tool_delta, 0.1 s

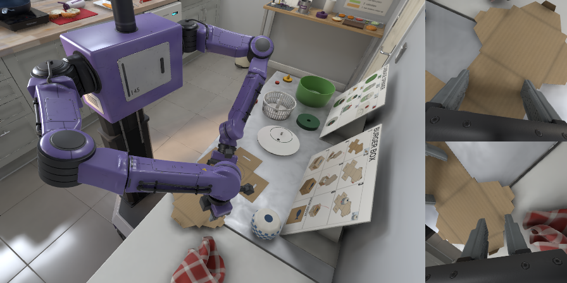R 48 672 354, -8 99 11, 41 14 -90, 29. L 75 727 493, -18 74 -65, -96 0 28, 85. Base. Camera 747, 6 71 70, 100 -8 0

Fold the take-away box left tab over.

R523516506504496462500 L498500502500500500501 B500500500
